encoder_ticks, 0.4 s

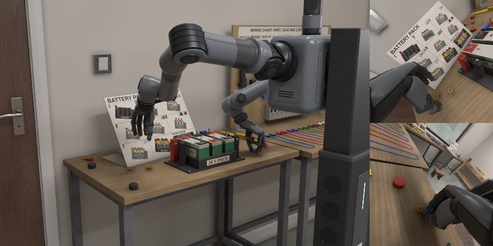R joints 62 48 -87 110 94 -96 -135, 381 -154 25, 0 1 -100, -87 -49 0, 8, tips 17 34 124, 25 59 125, 6 59 125, -13 40 63. L joints 39 103 -66 126 65 -25 31, 514 342 155, 1 1 -100, -93 37 0, 56, tips 17 -10 124, 27 -83 125, 6 -83 125, -16 -83 121. Torso joints 697. Base. Camera -695 1298 538, 71 -67 -22, -69 -72 0
2750,2598,1061,3301,3120,958,516,8,17,34,124,25,59,125,6,59,125,-13,40,63,2494,3219,1303,3476,2783,1759,2396,56,17,-10,124,27,-83,125,6,-83,125,-16,-83,121,697,0,0,2048

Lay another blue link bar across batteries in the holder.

2786,2572,1109,3366,3214,956,679,0,19,56,116,23,46,121,6,48,120,-13,41,59,2494,3218,1302,3475,2783,1760,2396,56,17,-10,124,27,-83,125,6,-83,125,-16,-83,121,698,0,0,2048
